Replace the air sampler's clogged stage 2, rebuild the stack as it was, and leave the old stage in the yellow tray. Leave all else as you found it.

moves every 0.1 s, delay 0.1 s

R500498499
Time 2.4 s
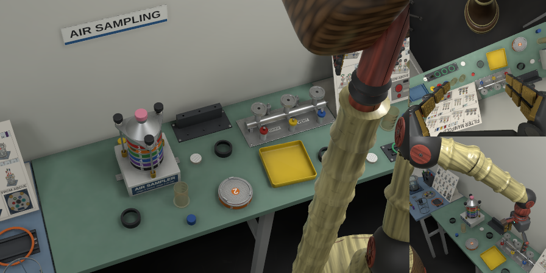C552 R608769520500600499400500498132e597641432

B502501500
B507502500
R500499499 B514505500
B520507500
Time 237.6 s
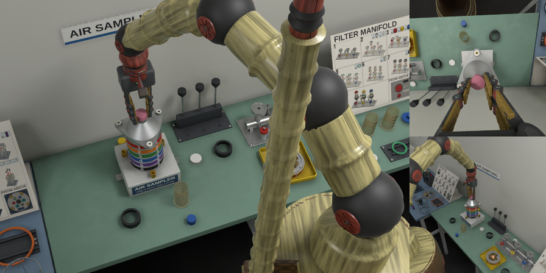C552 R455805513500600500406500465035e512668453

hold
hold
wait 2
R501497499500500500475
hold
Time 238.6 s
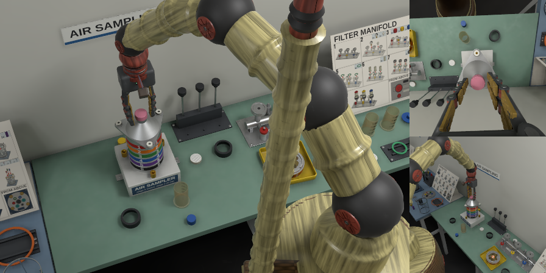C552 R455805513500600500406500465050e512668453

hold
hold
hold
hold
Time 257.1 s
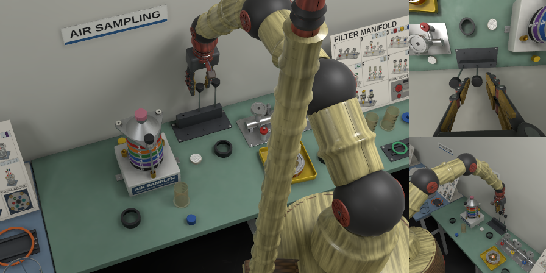C552 R497829563494598516406500465043e535689479

hold
hold
hold
hold
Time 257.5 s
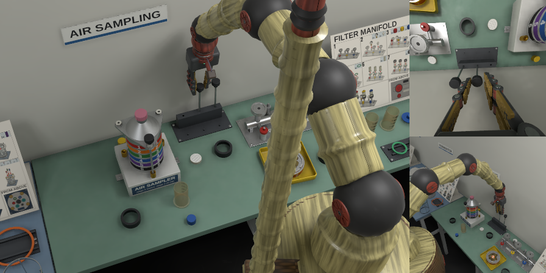C552 R497829563494598516406500465030e535689479

hold
hold
hold
hold
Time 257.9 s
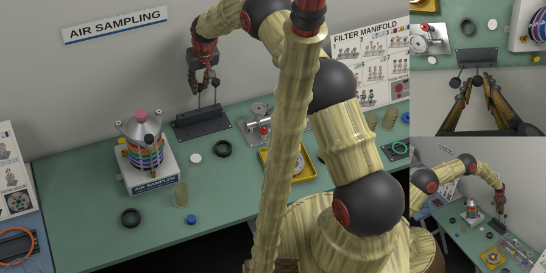C552 R497829563494598516406500465027e535689479

hold
R501496499
R501495500
R501490500
R501484499
R501475498
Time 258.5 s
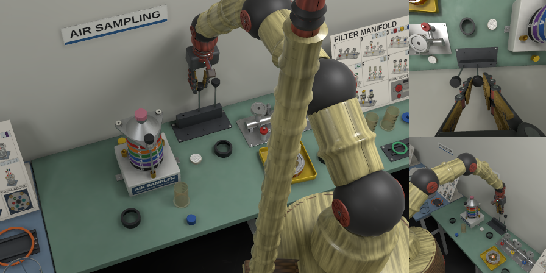C552 R497827563494598516406500465027e535689479

R501468498
R501463499
R501465499
R501473499
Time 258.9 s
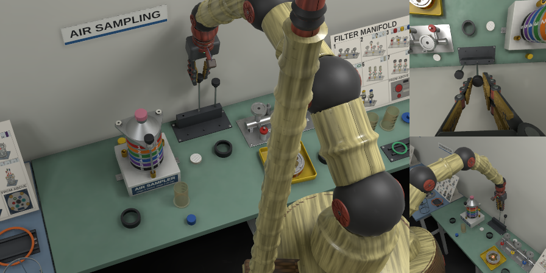C552 R497816563493598517406500465027e536680476

R501482499
R501491499
R501495499
hold
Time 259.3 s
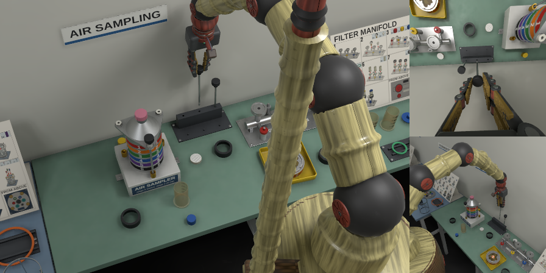C552 R497808563494598516406500465027e537675475

hold
R499488497
R495479494
R485471486
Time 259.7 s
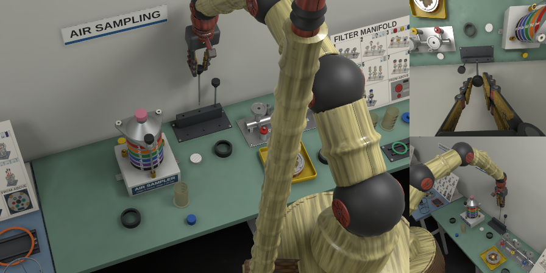C552 R496807563494598516406500465027e537674474

R475470477
R468469472
R465470470
R465470470
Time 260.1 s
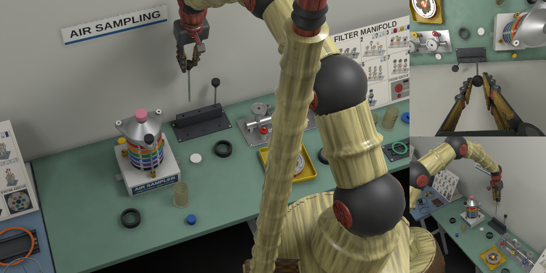C552 R487795555494598517406500465027e533665467

R465470471
R466470470
R466470470
R466468470
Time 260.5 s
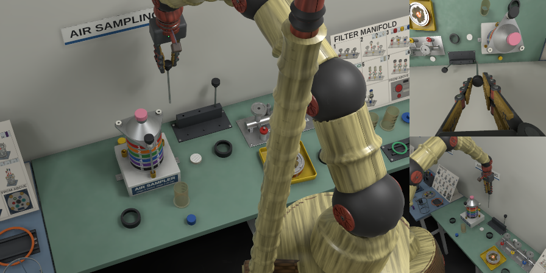C552 R472784543494598517406500465027e527658458

R466469470
R465469470
R465471470
R466470471
